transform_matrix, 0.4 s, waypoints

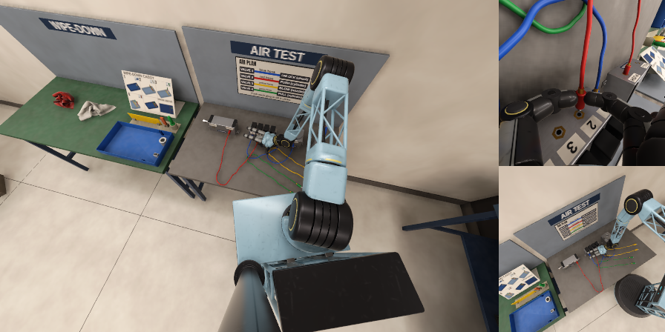R 713 47 47, 46 60 -65, 23 63 74, 7, tips 0 -18 157, 30 126 155, 0 13 160, -30 125 156. Camera 3 195 1093, 45 -6 -89, -13 -99 0
matrix: -0.859 0.234 0.455 0.713 0.491 0.629 0.603 0.047 -0.145 0.742 -0.655 0.047; gripper: 0.007; thumb: 0.000 -0.018 0.157; index: 0.030 0.126 0.155; middle: 0.000 0.013 0.160; ring: -0.030 0.125 0.156

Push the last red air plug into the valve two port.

matrix: -0.873 0.216 0.436 0.721 0.465 0.635 0.617 0.045 -0.144 0.741 -0.655 0.045; gripper: 0.000; thumb: 0.000 -0.005 0.149; middle: 0.000 -0.010 0.145
